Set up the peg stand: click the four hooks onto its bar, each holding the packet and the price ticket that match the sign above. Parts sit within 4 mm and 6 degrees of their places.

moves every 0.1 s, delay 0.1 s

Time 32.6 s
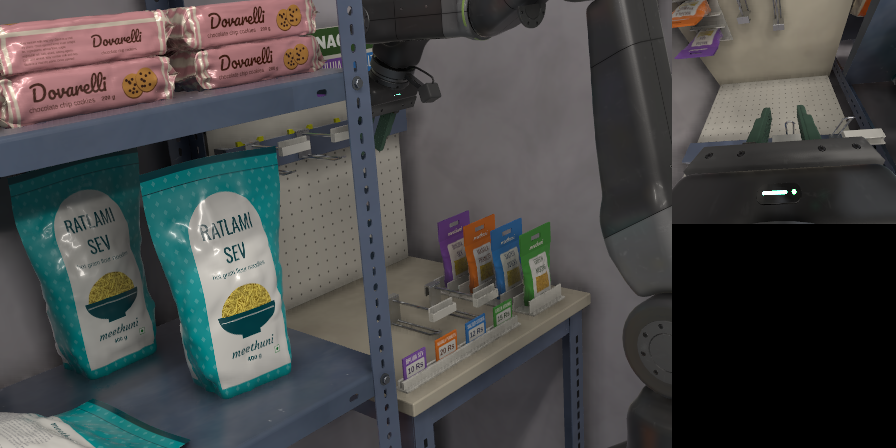C516 R510568573468589533429500430037e574495475

R512550488
R512550488501499500500
R512550489501499501500
R512550489
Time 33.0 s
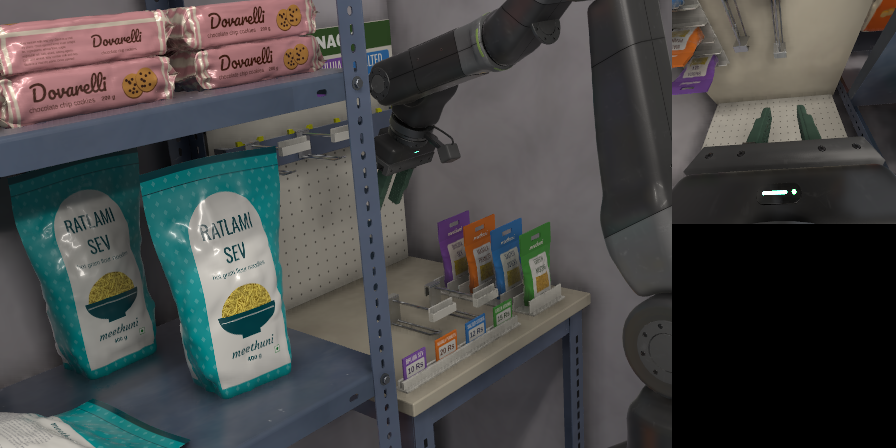C516 R515590568467588534429500429037e573496476

R512550489
R511549490501500500500
R508547492
R503539497
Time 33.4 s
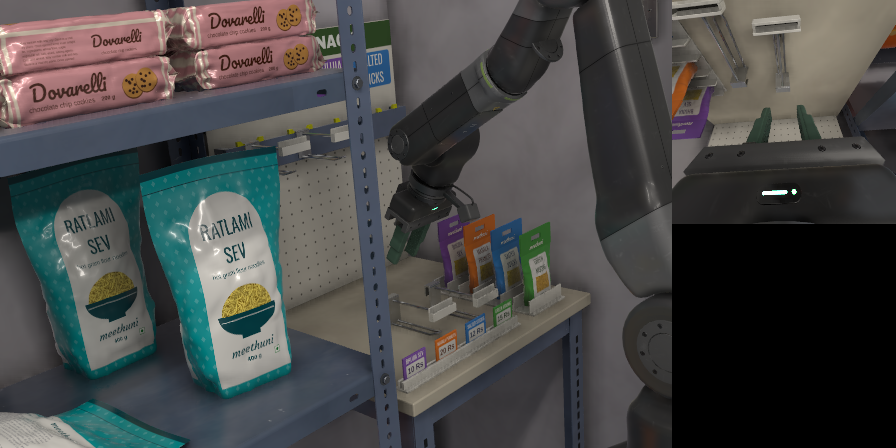C516 R519612564466588534429500429037e568499483

R498529503
R497516503
R499505501500500501500
hold
